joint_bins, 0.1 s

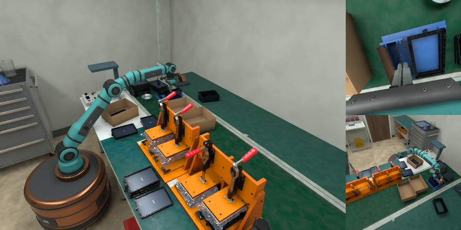R joints -6 43 47 0 90 6, 1043 110 111, 0 1 -100, -1 100 1, 2. Base. Camera 168 -1445 967, 42 73 -54, 86 -51 -1

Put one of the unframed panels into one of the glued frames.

128 129 121 128 134 128 0 128 128 128
